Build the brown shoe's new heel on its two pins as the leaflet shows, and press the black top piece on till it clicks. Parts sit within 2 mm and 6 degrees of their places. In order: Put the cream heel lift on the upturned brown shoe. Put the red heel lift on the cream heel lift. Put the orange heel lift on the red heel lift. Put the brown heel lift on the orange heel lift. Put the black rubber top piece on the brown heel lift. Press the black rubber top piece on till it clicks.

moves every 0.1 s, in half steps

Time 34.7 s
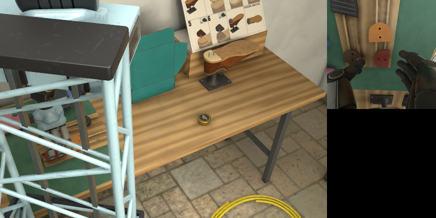C542 R405757487500600499550499413089t500443676i530555678m500555678r470555678e438586536

R483536492e485536494
R494518499e500518498
R500504500e504508499
R502500500e502500500
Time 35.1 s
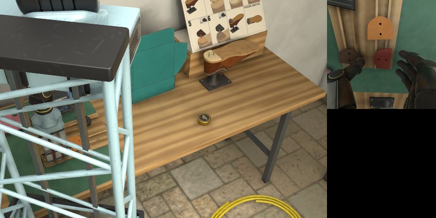C542 R404760487500600499550500413089t500443676i530555678m500555678r470555678e436591535

Re502500500
hold
hold
R500510500500502500500t500501500i500498500m500498500r500498500
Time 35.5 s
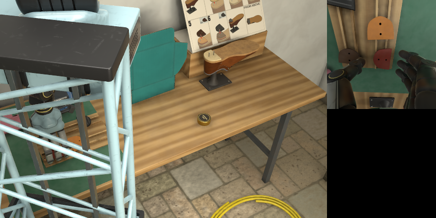C542 R404760487500600499550500413089t500443676i530555678m500555678r470555678e436591535

R500520500t500505500i500495500m500495500r500494500
R500522500502502500500t500508500i500491500m500491500r500491500
R500518500t500511500i500489500m500489500r500489500
R500514500t500512500i500488500m500488500r500489500
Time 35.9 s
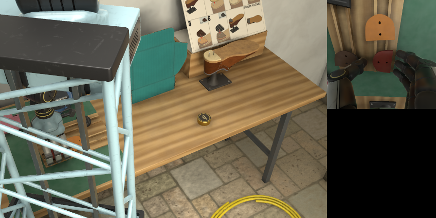C542 R404765487500600500549500413072t500450676i530545678m500546678r470545678e437595534

R500510500t500512500i500488500m500488500r500488500
Rt500512500i500488500m500488500r500488500
Rt500512500i500495500m500495500r500490500
Rt500505500i500495500m500495500r500495500
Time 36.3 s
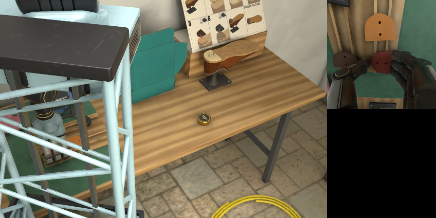C542 R404766487500600500549500413052t500460677i530536678m500536678r470535678e437597534

Rt500503499i500499500m500499500r500499500
Rt500506498i500496499m500496499r500497499
Rt500511497i500494499m500494499r500495499
Rt500512497
Ri500494499m500494499r500494499
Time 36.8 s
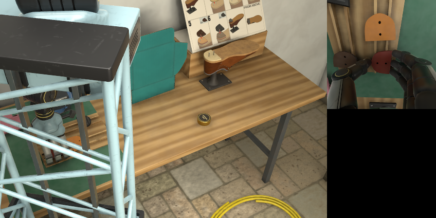C542 R404766487500600500549500413051t500461676i530535678m500535678r470535678e437597534

R502496502
R509480505i500493499m500493499
R523462509e511458509
R549448523500496500500e530438514
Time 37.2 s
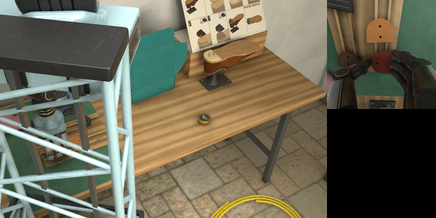C542 R406762488500600500549501413051t500461676i530535678m500535678r470535678e438592535

R578440536500490500500
R594438549500484500500
R602438552498476500500
R602440554498470500500
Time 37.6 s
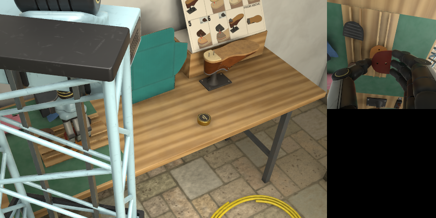C542 R425749497499600500559500419051t500461676i530535678m500535678r470535678e452575538

R603442558500466500500e543412498
R605446558500464500500e539412495
R605448560500464498500e543418492
R605450562500464498500e546426488
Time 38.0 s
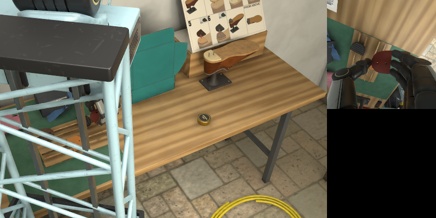C542 R447736510499600500578501437051t500461676i530535678m500535678r470535678e462556537

R603452564500464500500
R602454566498466500500
R606458568500466500500
R606460570500464500500
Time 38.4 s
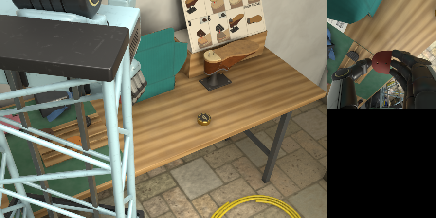C542 R470727524499600500592501460051t500461676i530535678m500535678r470535678e475542533

R604462570500464500500
R603466572500466498500
R603468576500466498500
R603472578500466500500
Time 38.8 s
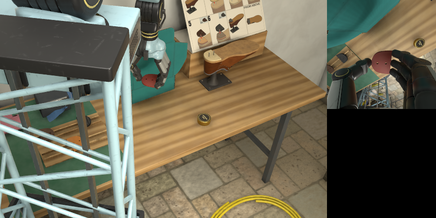C542 R492719540500600500599500486051t500461676i530535678m500535678r470535678e489535528

R605476578500466500500
R602480580500464500500
R600482582500464500500e581518470
R600488584502466500500
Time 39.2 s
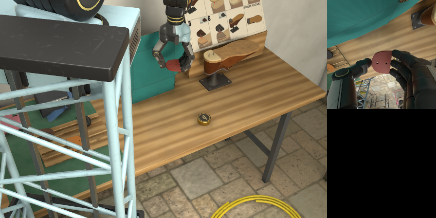C542 R512715555500600499600500509051t500461676i530535678m500535678r470535678e505536522

R602492586502466500500
R597498587502466500500
R593504589502468498500
R587514588502472498500
